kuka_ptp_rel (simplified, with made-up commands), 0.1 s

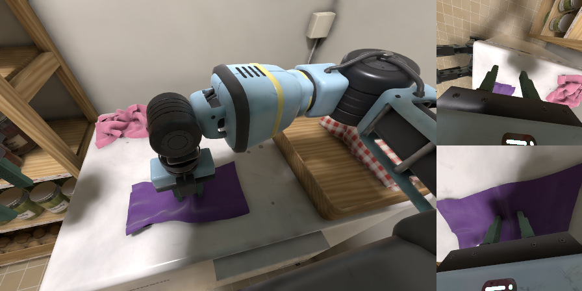R joints 125 16 -93 110 92 -86 93, 413 -8 14, 0 1 -100, 0 -100 -1, 34. L joints 147 58 -98 122 -71 95 -26, 418 256 131, 0 0 -100, 100 0 0, 46. Torso joints 341. Base. Camera 211 -21 390, 65 -18 -74, -26 -96 0

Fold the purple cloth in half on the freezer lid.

R: PTP_REL {A1 -0.01, A2 -0.02, A3 0.00, A4 -0.23, A5 0.21, A6 -0.15, A7 -0.19}
R: GRIP(30.4)
